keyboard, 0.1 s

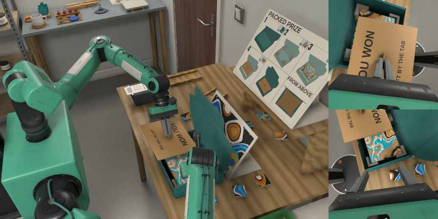R 45 862 735, -6 85 52, 98 -4 19, 80. L -53 888 977, 10 88 -46, -93 -8 -37, 5. Base. Camera 1020, -5 62 79, 100 7 0

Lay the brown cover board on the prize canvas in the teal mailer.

L> d13 f3 s18 l1 x5
